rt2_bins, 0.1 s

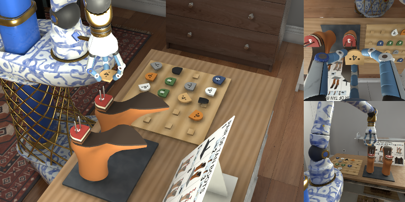R 380 -280 303, 1 0 -100, 55 84 1, 41, tips 0 -28 146, 25 14 146, -25 14 146. Base. Camera 882 -1192 1100, -27 70 -66, 94 35 -2

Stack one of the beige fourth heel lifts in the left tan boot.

0 125 124 122 128 128 128 208 128 128 128 128 128 128 128 128 128 128 128 128
